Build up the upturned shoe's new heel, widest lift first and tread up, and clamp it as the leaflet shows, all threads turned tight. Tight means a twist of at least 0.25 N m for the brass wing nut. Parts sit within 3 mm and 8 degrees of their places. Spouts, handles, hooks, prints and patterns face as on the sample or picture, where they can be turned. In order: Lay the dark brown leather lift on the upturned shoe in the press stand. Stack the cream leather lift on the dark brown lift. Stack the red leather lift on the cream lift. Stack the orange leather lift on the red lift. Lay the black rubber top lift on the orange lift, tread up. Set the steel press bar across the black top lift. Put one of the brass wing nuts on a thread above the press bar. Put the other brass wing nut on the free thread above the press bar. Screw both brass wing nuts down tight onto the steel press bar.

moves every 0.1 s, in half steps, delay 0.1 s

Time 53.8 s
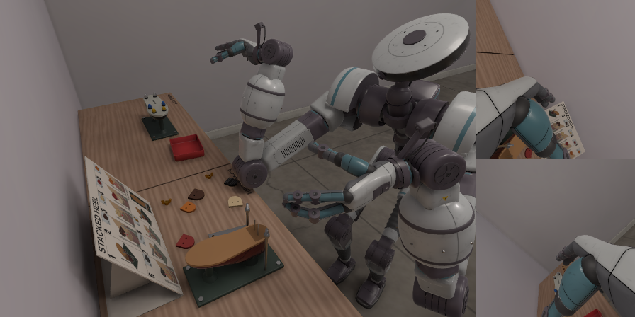C534 R480575537404525509509500600119t521486652i530630654m506630655e508673485 L532592370413501549546466582119t521513652i530370654m506370654e633691365

hold
B499498497
B495493491
B490485482
B485478472
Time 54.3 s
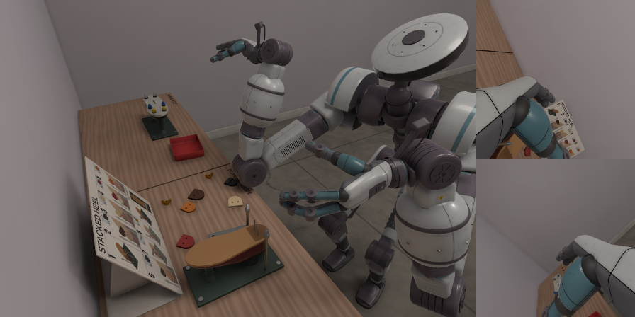C534 R481575541404525511511500599119t521486652i530630654m506630655e508673487 L530593373414501550547466581119t521513652i530370654m506370654e631691366

B482472465
B479468460
B477466458
B477467457
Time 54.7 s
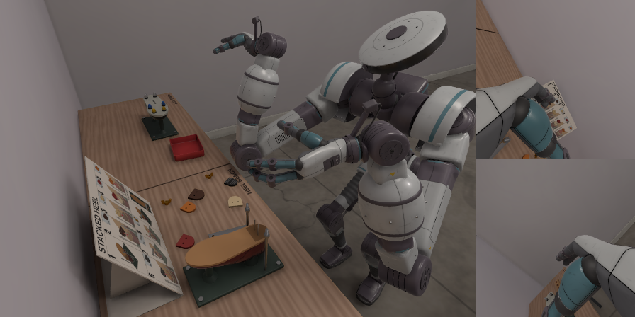C534 R483575574405525520521500598119t521486652i530630654m506630655e505673514 L515593402419501559555466576119t521513652i530370654m506370654e617691382

B478469459
B481472464
B485477471
B489483479
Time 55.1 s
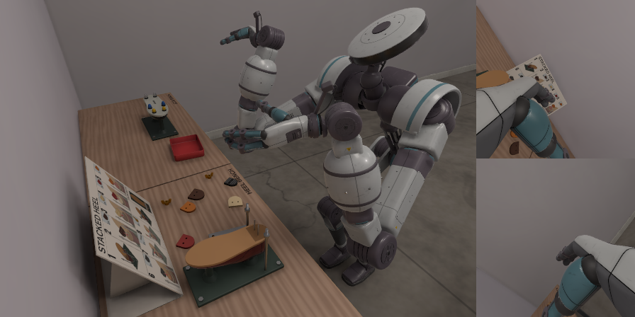C534 R490575606408525530531500595119t521486652i530630654m506630655e506672548 L504592432426501567563467570119t521513652i530370654m506370654e601691404

B494491488
hold
hold
hold
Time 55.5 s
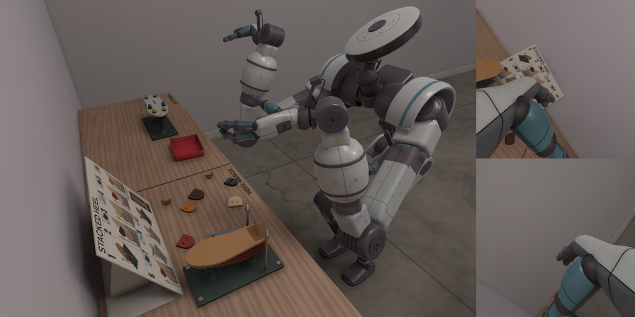C534 R493575619409525533534501594119t521486652i530630654m506630655e507672560 L500592444428501570566467568119t521513652i530370654m506370654e596691412

hold
hold
hold
hold
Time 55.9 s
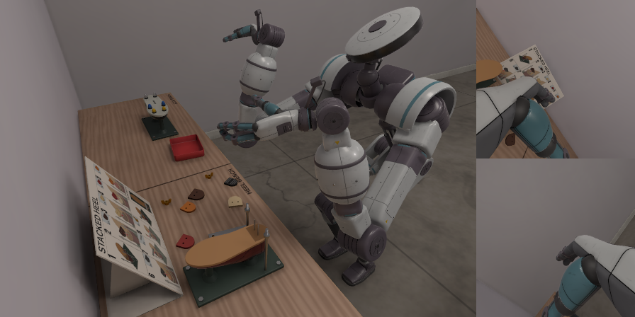C534 R493575618409525533535500594119t521486652i530630654m506630655e507673560 L500592443428501570566467568119t521513652i530370654m506370654e596691411

hold
Rm500499500
Ri497500500m500482500
Ri494500500m500450485
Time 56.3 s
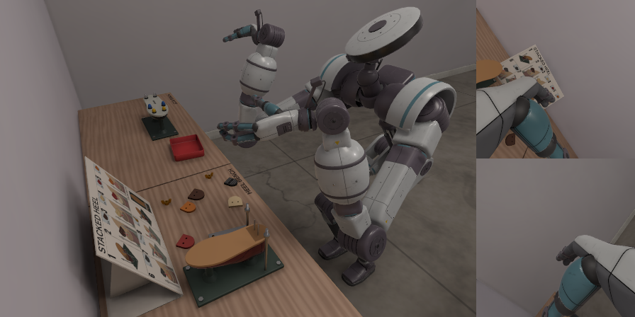C534 R493575617409525533535500594119t521486652i530630654m506630654e507673560 L500592443428501570566466568119t521513652i530370654m506370654e596691412

Ri493500499m502434457
Ri495500499m503448443
Rm503476457
hold
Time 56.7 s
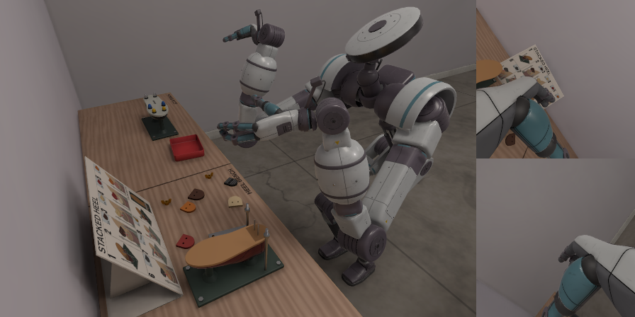C534 R493575618409525533535500594087t521486652i522629653m508557605e507673560 L500592443428501570566466568119t521513652i530370654m506370654e596691412

Rm500499494
hold
Rm500500499
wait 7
R483512481t500501500i499495501e516514449 L511504480497500499500
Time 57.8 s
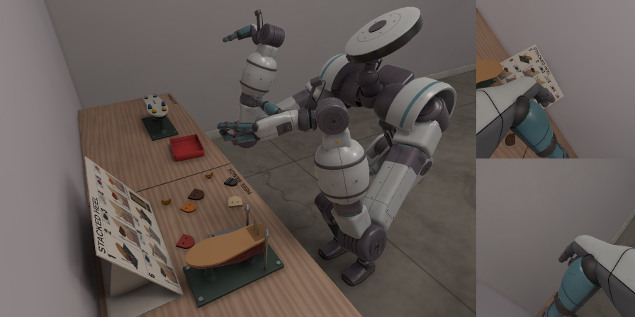C534 R493575618409525533535500594085t521486652i522629653m509555593e507673560 L500592443428501570566466568119t521513652i530370654m506370654e596691412

R466526458499498498500t500504501i499489502e532532420 L522510457495500498500
R460542426498492496500t500507501i500486502e544546423 L536518424488500492500
R465552408499488492500t500509501i500487501e548550441 L544520408476500487500
R467558403496480486500t500510500i500489500e549544438 L551516400463500482500
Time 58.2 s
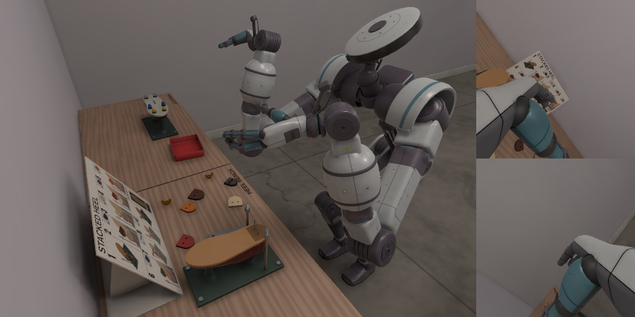C534 R487581607408527530531501595073t522492653i521616655m509555593e512678548 L505595432428508569564468570119t521514652i530370654m506370654e602691406

R466560401495472480500t500510500i500490499e545532436 L555514398455500479500
R468562400496466477500t499511500i500489494e544524436 L554516396450500477500
R470564399496464476500t500511500i501491490e541522440 L552518395448500477500
R476562403497464475500t500510499i501495492e538518448 L550518396447500480500
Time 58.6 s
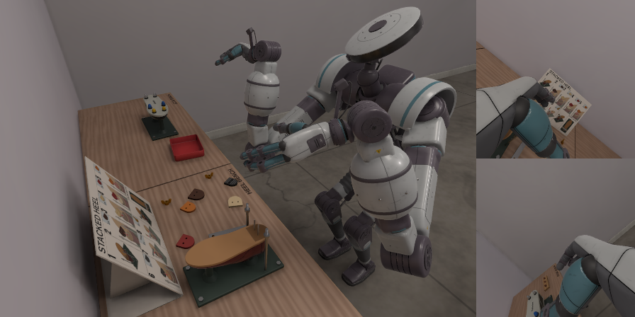C534 R480595586409540511512500599052t521505653i522601651m509555593e522686536 L516600411432540562561483578119t521514652i530370654m506370654e617680388

R480560403499462474500t501510492i501498493e531520471 L551518400447500480500
R487560407500462476500t502509491i500499499e525524493 L554518401448498482500
R491562412502464475500t500508500i501492497m500500498e532522479 L552520402447498485500
R493562411504464474500t499496504i500500499m500500499e548518450 L550522403445500485500
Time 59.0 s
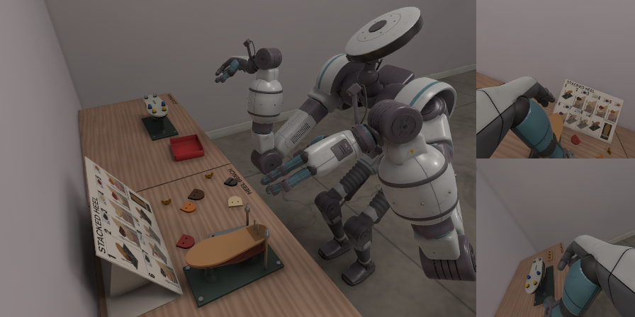C534 R477608565417555488486500599037t523518646i523597643m509555593e529691529 L528605389439568541560505580119t521514652i530370654m506370654e635668375

R491562407506462475500t500500496e556514435 L551524400446500487500
R484560406507464477500t500504495i500499500e557516441 L553524399447500489500
R475564406507464477500t500514495i501490499m500500497e552518455 L552526402445498490500
R469562402510464478500t500499497i500501500m500500501 L551524404444498492500
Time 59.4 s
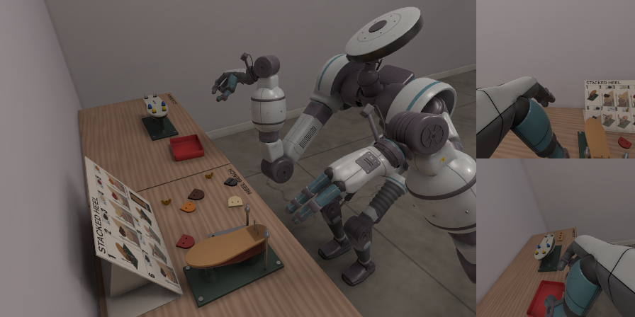C534 R475622545433569472461500592033t523521645i523594642m509555592e540695518 L539611367446584511562530573119t521514652i530370654m506370654e655662369

R469564402512464479500t500497499i500502500m500500501 L552528406445500494500
R471560401513464481500t500500499i500500499m500500499 L551528404447500495500
R472560403513464481500t500498497i499503500m500500501e525514493 L550528407450500496500e577530524
R471560401514466483500e518516505 L547526411460500498500e557542529
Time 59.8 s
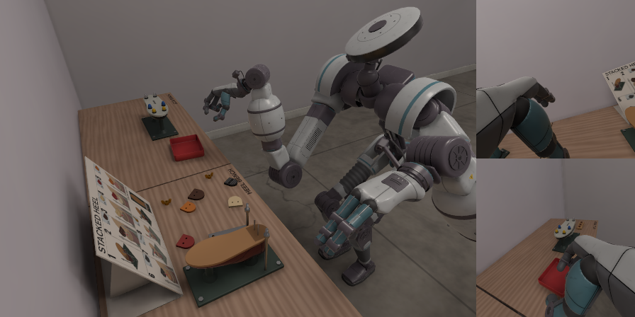C534 R470635524453581464439500579030t522523643i524592641m509555591e549698513 L550616346450584478564553556119t521514652i530370654m506370654e678661370

R468564400515466484500i499504501e510516513 L542526417473500499500
R467564398517464484500e504514518 L534520434485498500500
R468564396518464485500t500499500e494512525 L525514454
R466562397518464487500e482512537 L513506475
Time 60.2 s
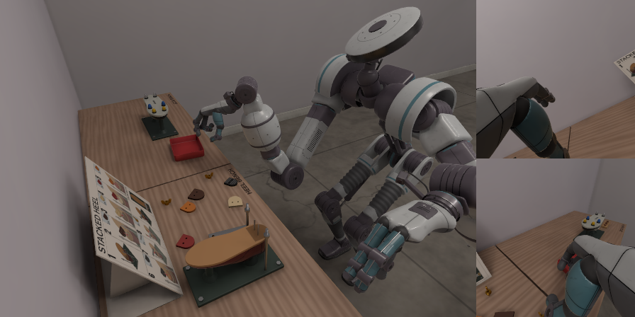C534 R465648503473590465421500562035t523520640i523596642m509554593e551702515 L558621330450579464564562546119t521514652i530370654m506370654e688667375

R467566398517466490500e468510552
R470566399514470492500e456508568
R471570401510476493500e449502576
R474570413507486497500e459500565 L500500500
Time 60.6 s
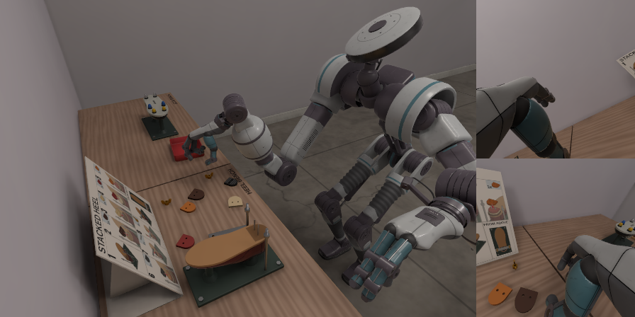C534 R459662482487595473410500543036t523519640i523596642m509554593e545703524 L559621328450579464564562547119t521514652i530370654m506370654e689668375

R479568428502492499500e477504546
R488558455e499512527
R494546481
R497526497
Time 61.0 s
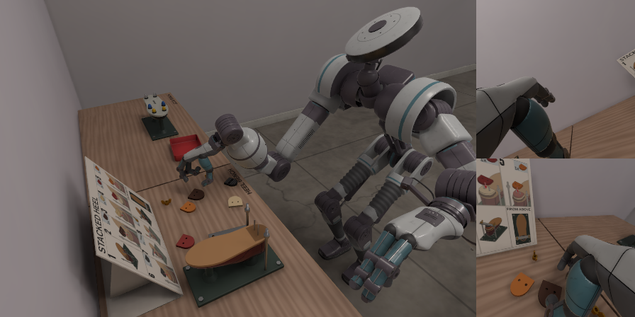C534 R456676469490596475407500538036t523519640i523596642m509554593e540704534 L559621327450579464564562547119t521514652i530370654m506370654e689668375

hold
hold
R500500500500500500500
R500502500
R504514498
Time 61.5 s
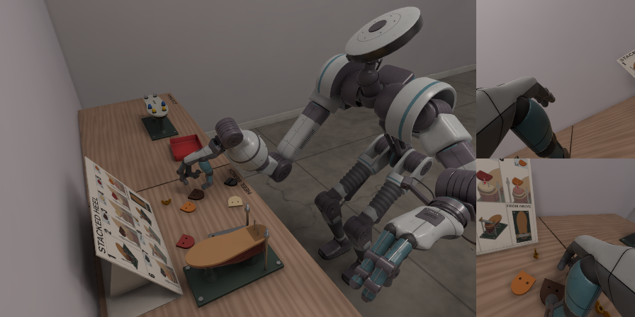C534 R456678469490596474407500538036t523519640i523596642m509554593e542706535 L559621327450579464564562547119t521514652i530370654m506370654e689668375

R508528494
R508540494
R504540498
R500534500
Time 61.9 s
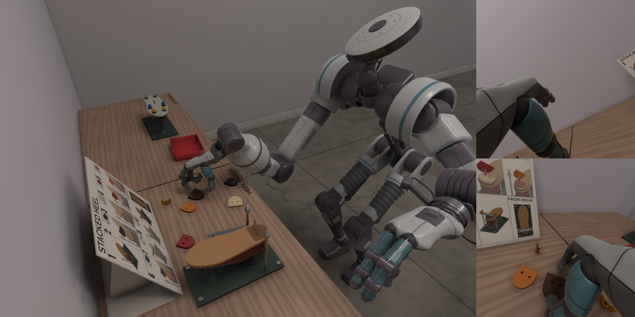C534 R457683468490596474407500538036t523519640i523596642m509554593e544708536 L559621327450579464564562547119t521514652i530370654m506370654e689668375

R498522501
R500516500
R500512500
hold
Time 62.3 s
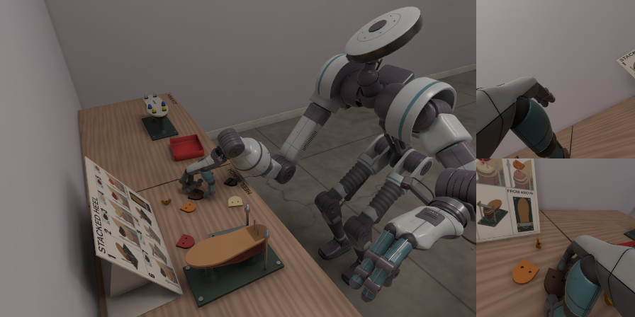C534 R457688468490596474407500538036t523519640i523596642m509554593e547711537 L559621327450579464564562547119t521514652i530370654m506370654e689668375

R500504500
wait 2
Rt501503495i501497495
Rt501505493i502496493
Rt501505494i502496494
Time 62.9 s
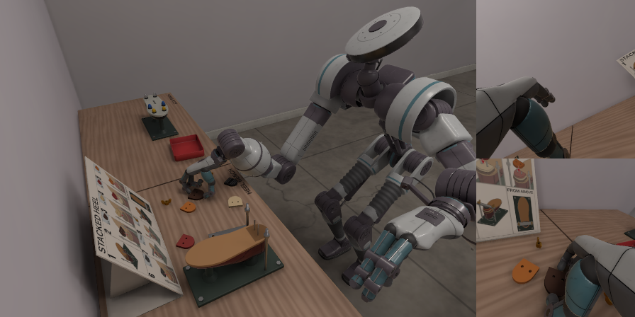C534 R457689468490596474407501538033t524521637i524594639m509554593e547711537 L559621327450579464564562547119t521514652i530370654m506370654e689668375

Rt500504497i501496497
Ri500496499
Rt500500502i500498499m500500499
Rt500504502i501494499m500500496
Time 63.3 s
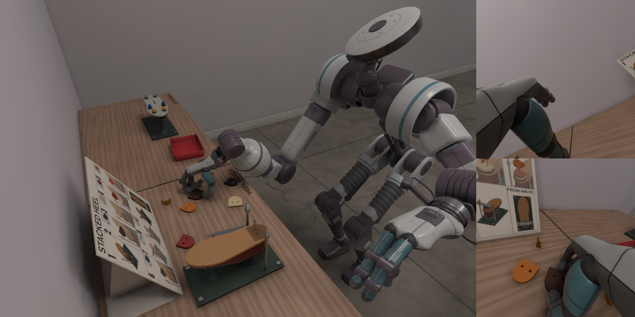C534 R457689468490596474407500538029t524525634i525593636m509554593e547711537 L559621327450579464564562547119t521514652i530370654m506370654e689668375

Rt500507501i501492498
Rt500508499m500500496
Rt500509496i501491497m500500496
Rm500500496
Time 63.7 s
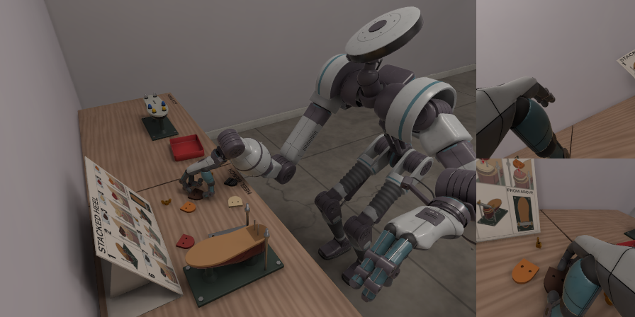C534 R457689468490596474407500538028t524524636i525591635m509555588e547711537 L559621327450579464563562547119t521514652i530370654m506370654e689668375

Rm500500496
Rm500500496
R500500500
Rm500500496
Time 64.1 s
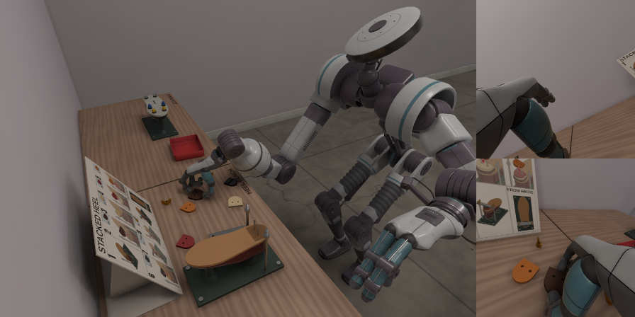C534 R457689468490596474407500538029t524524635i525591635m509555583e547711537 L559621327450579464564562547119t521514652i530370654m506370654e689668375

hold
hold
R500476500i501492498m500501498
R500450500500498500500
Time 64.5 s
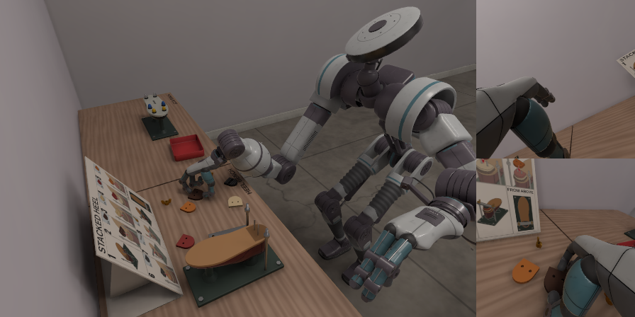C534 R457689468490596474407500538029t524524635i525591635m509555580e547711537 L559621327450579464564562547119t521514652i530370654m506370654e689668375

R501416497e459460477
R507396492502496499500e449448470
R519386474500488500500e452442458
R536392453500478500500e475446439
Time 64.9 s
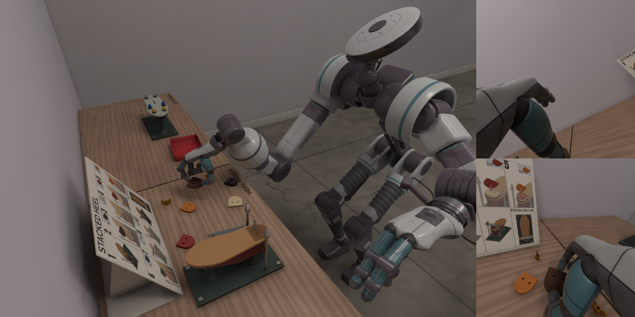C534 R458671467490596474407500536029t524524635i524592636m509556578e540704533 L559621327450579464564562547119t521514652i530370654m506370654e689668375

R550410431502470499500e509454413
R561426416502468499500e534462397
R569446405500468500500e541470407
R571456404500468500500e534472425
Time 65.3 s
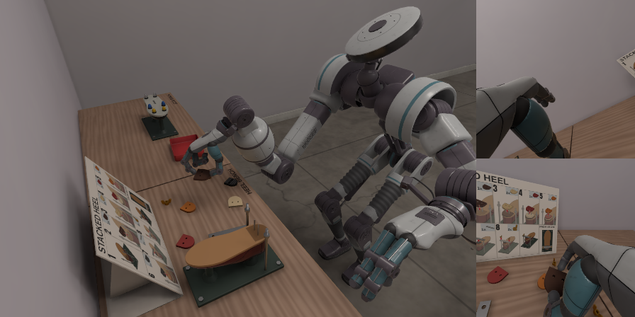C534 R469653452496596473401500515029t524524635i524592636m509556578e540694517 L559621327451579463564562547119t521514652i530370654m506370654e689668375

R572462402500468500500e526472440
R572464402500468500500e516470453
R573466399497466499500e502468466
R573466399497466499500e479462483
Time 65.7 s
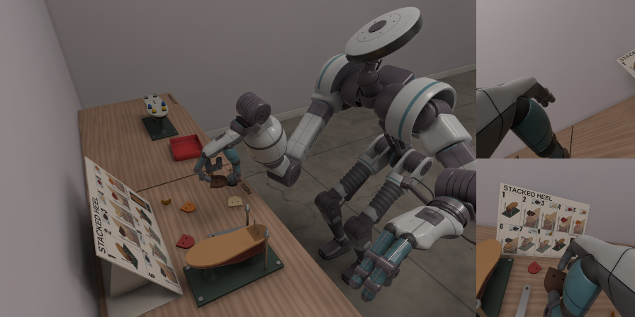C534 R484645432502596474400500492029t524524635i524592636m509556578e546688503 L559621327450579463564562547119t521514652i530370654m506370654e689668375

R573466399497468499500e454452501
R574468401499468498500e437442511
R574474401499468498500e433434513
R572484402497470499500e440434512
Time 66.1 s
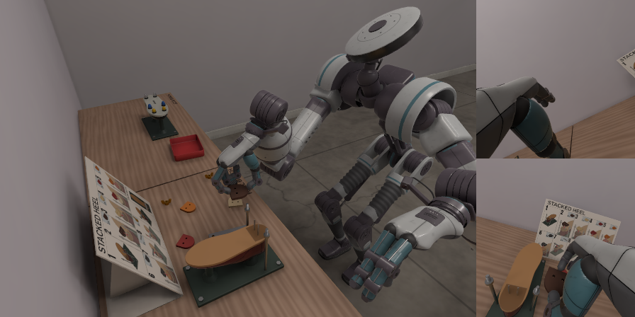C534 R500638411508597475405500469029t524524635i524592636m509556578e538678502 L559621327450579463564562547119t521514652i530370654m506370654e689668375

R561510416497478497500e456452513
R546534437497488497500e469476518
R525548467e474496529
R506546489497498497500e474502536
